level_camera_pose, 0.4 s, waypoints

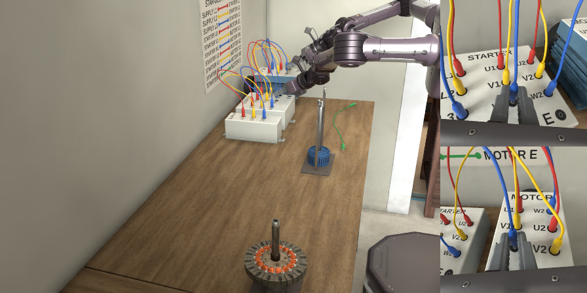R 277 493 1831, -83 54 15, 18 0 98, 11. L 208 551 1644, -66 50 56, 65 0 76, 11. Base. Camera 667, -2 43 90, 100 5 0
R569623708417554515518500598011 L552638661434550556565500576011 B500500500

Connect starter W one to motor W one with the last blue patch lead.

R569625708417554515518500598000 L552639661434550556565500576000
